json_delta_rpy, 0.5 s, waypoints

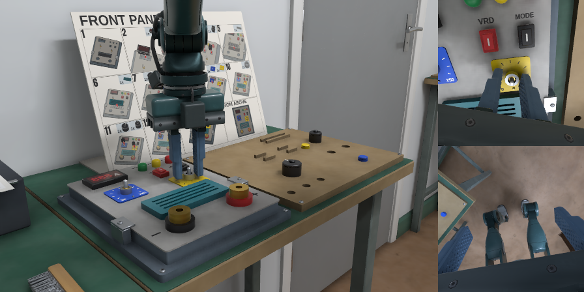R 412 -63 270, 0 0 -100, 0 -100 0, 110. L 279 542 38, 0 0 -100, 24 -97 0, 24. Base. Camera -338 581 269, 94 -14 -30, -15 -99 -1

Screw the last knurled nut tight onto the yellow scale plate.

{"right": {"position": {"x": 0.0, "y": -0.1, "z": 0.0}}, "left": {"position": {"x": 0.1, "y": -0.8, "z": 0.0}, "rotation": {"roll": 0.1, "pitch": -0.2, "yaw": 26.7}}, "base": {"forward": -0.1, "left": -0.1, "turn_left": 0.0}}
